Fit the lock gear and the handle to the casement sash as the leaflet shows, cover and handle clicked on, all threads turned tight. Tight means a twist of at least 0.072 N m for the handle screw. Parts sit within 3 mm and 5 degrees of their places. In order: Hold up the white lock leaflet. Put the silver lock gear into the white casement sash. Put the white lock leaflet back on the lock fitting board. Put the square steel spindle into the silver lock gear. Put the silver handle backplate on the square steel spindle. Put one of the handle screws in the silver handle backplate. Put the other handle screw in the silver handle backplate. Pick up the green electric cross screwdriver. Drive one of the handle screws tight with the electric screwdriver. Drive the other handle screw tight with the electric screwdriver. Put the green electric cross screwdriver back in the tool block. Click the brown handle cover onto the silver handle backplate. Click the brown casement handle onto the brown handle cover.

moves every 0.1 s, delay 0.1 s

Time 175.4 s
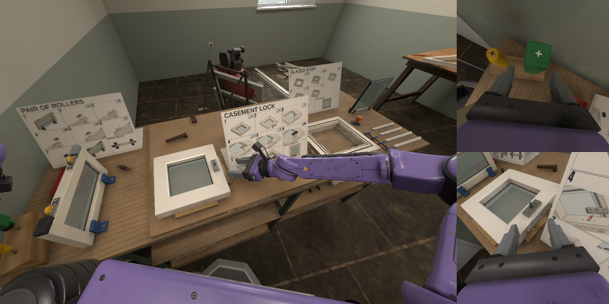C550 R506630340424553538544500590059e607556280 L326613290455583466440499580072e370580228 E508549

R500483499e496481496 L501454500e500465503
R500489500 L499462499e501468503
L500474500e502478500
L499487500
hold
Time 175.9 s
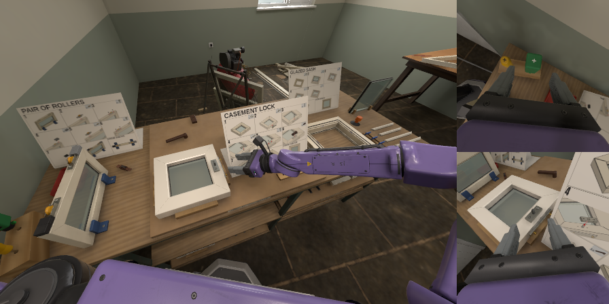C550 R506625340424553538544500590059e606552279 L327597290455583466440500580072e370569229 E508549

hold
hold
hold
hold
B500500497
B500500486
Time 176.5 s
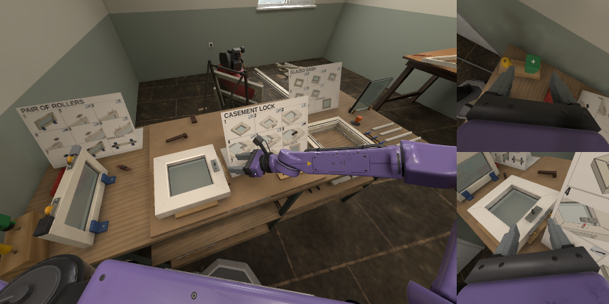C550 R506625340424553538544500590059e606551279 L327596290455583466440500580072e370568229 E508549

B500500471
R502500500 L502499501 B500500456
L503498502 B500500444
R503500500 B500500435
L501499501 B500500429
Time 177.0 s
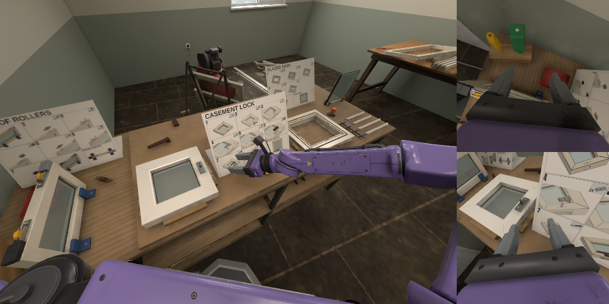C550 R506625340424553538544500590059e606551279 L327595291455583466440500580072e370568229 E508549

R501499500 B500500427
L500500500 B500500429
B500500435
B500500443
B500500455
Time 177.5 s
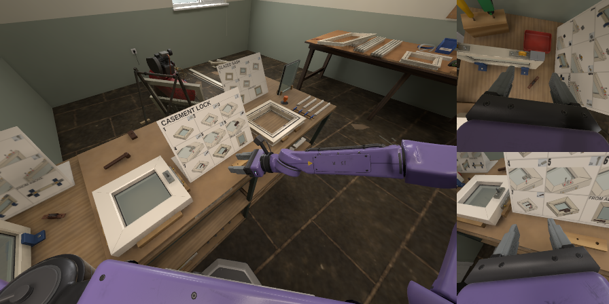C550 R506625340424553538544500590059e606551279 L327595291455583466440500580072e370568229 E508549

R499500499 B500500468
L499500498 B500500484
R497500499 L498500497
hold
R499500500
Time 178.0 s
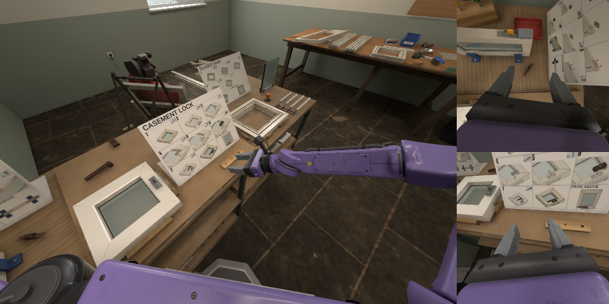C550 R506625340424553538544500590059e606551279 L327595290455583466440500580072e370568229 E508549

hold
hold
hold
hold
L500500501
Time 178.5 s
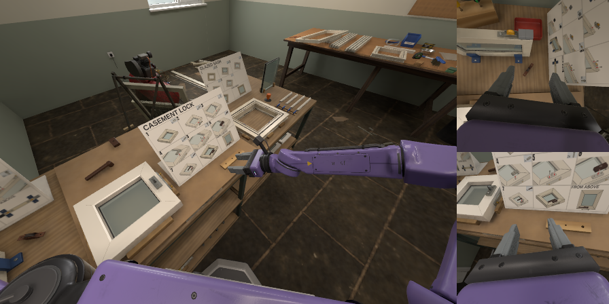C550 R506625340424553538544500590059e606551279 L326595290455583466440500580072e370568229 E508549

L500503506500502500500
L501506515499505501497e499500507
L501511529498510502500
L500515542498515504497
L500517552498518504500
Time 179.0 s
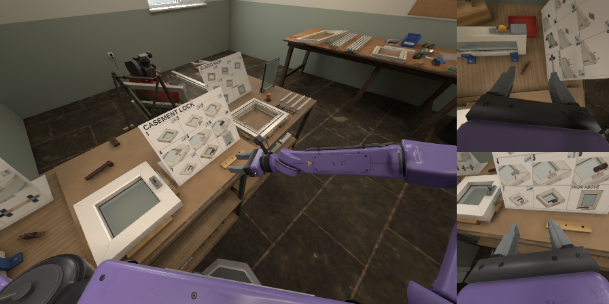C550 R506624340424553538544500590059e606551279 L327598297451582469446500584066e370568232 E508549

L499518556499519505497
L499518558499520505500
L499518559499520505497
L500518560499521505500
L500517561500521505497
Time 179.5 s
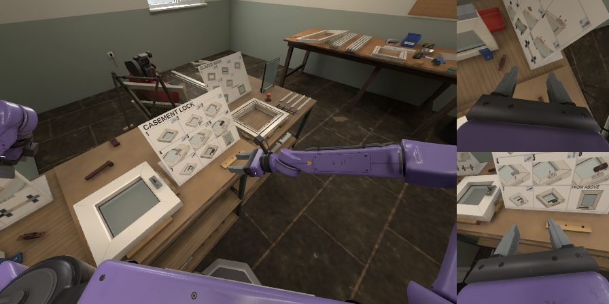C550 R506625340424553538544500590059e606551279 L326606323438577483474501597060e368574248 E508549

L501517561500521506500
L501517561501521506497
L503518560501521506500
L505519560501521505497
L507520559501520505500
